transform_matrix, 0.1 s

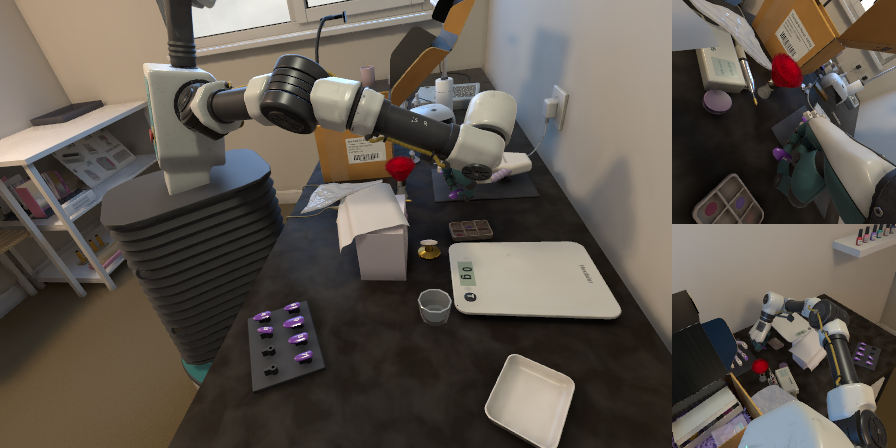R 474 -574 787, 15 -6 -99, 26 97 -2, 0, tips 17 36 106, 18 57 108, 7 44 66, -10 42 60, -22 40 53. Base. Camera -21 -1057 1195, 32 77 -55, 87 -47 -16
matrix: -0.955 0.256 0.147 0.474 0.250 0.966 -0.063 -0.574 -0.158 -0.023 -0.987 0.787; gripper: 0.000; thumb: 0.017 0.036 0.106; index: 0.018 0.057 0.108; middle: 0.007 0.044 0.066; ring: -0.010 0.042 0.060; little: -0.022 0.040 0.053
base: 0.000 0.000 0.000

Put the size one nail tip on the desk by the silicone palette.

matrix: -0.980 0.119 0.161 0.469 0.114 0.993 -0.045 -0.576 -0.165 -0.026 -0.986 0.765; thumb: 0.017 0.038 0.105; index: 0.019 0.054 0.107; middle: 0.007 0.044 0.067; little: -0.021 0.041 0.053
